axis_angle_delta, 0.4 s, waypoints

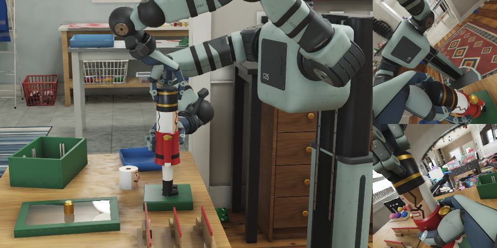R 464 101 158, 26 93 -25, 96 -27 1, 51, tips 13 9 104, 17 71 106, 3 72 105, -11 73 102. L 466 101 269, 0 1 -100, 98 20 0, 46, tips 12 -11 104, 20 -69 105, 5 -69 105, -8 -34 53. Base. Camera 839 1337 530, -31 -92 -25, -95 32 0

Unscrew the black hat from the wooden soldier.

right position: -0.1 0.0 0.0; rotation: -0.31 0.79 -0.52 0.1; gripper: 3.6; thumb: 0.1 3.2 -0.8; index: 0.0 -1.9 -0.2; middle: 0.0 -1.1 -0.2; ring: 0.1 -0.5 0.0
left position: -0.2 0.1 0.0; rotation: 0.01 -0.01 1.00 40.4; gripper: 3.1; thumb: 0.2 -2.1 -0.4; index: -0.1 0.9 -0.1; middle: 0.0 1.0 -0.2; ring: 0.0 0.0 -0.3
base: 0.0 0.0 0.0
